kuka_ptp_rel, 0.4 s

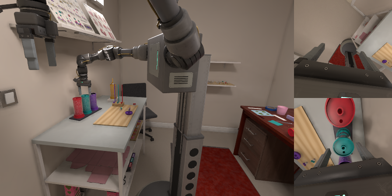R joints 92 39 -118 47 -71 19 33, 612 -516 1039, 0 0 -100, 92 -39 -1, 80. L joints 138 28 -132 88 -78 42 139, 548 320 1348, 0 0 -100, 0 -100 0, 110. Torso joints 904. Base. Camera 347 811 1380, -20 -94 -28, -98 21 2

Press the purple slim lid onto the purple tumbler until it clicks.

R: PTP_REL {A1 3.27, A2 10.25, A3 4.93, A4 21.73, A5 -2.71, A6 -8.64, A7 9.61}
R: GRIP(84.4)
L: PTP_REL {A1 -0.05, A2 -0.16, A3 0.00, A4 -0.15, A5 -0.02, A6 0.07, A7 -0.01}
